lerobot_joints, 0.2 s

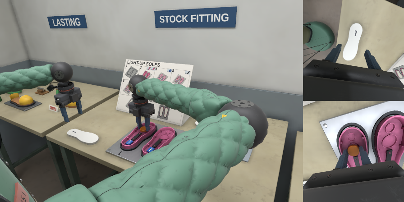R joints 86 -3 -94 87 -94 86 -109, 656 323 40, 0 0 -100, 33 -95 0, 35. L joints 110 105 -106 138 88 -95 -34, 417 538 114, 0 0 -100, 92 38 0, 71. Torso joints 598. Base. Camera 191 -419 574, 52 74 -42, 79 -60 -8
{"right_j1.pos": 86.0, "right_j2.pos": -2.5, "right_j3.pos": -93.5, "right_j4.pos": 86.7, "right_j5.pos": -94.1, "right_j6.pos": 86.1, "right_j7.pos": -109.5, "right_grip.pos": 31, "left_j1.pos": 109.5, "left_j2.pos": 105.0, "left_j3.pos": -106.4, "left_j4.pos": 137.8, "left_j5.pos": 88.1, "left_j6.pos": -95.3, "left_j7.pos": -34.1, "left_grip.pos": 65, "t1.pos": 597.7, "forward.pos": 0.0, "left.pos": 0.0, "turn_left.pos": 0.0}

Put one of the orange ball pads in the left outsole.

{"right_j1.pos": 86.0, "right_j2.pos": -2.5, "right_j3.pos": -93.6, "right_j4.pos": 86.7, "right_j5.pos": -94.2, "right_j6.pos": 86.0, "right_j7.pos": -109.5, "right_grip.pos": 27, "left_j1.pos": 109.5, "left_j2.pos": 105.0, "left_j3.pos": -106.3, "left_j4.pos": 137.8, "left_j5.pos": 88.1, "left_j6.pos": -95.3, "left_j7.pos": -34.1, "left_grip.pos": 65, "t1.pos": 597.7, "forward.pos": 0.0, "left.pos": 0.0, "turn_left.pos": 0.0}
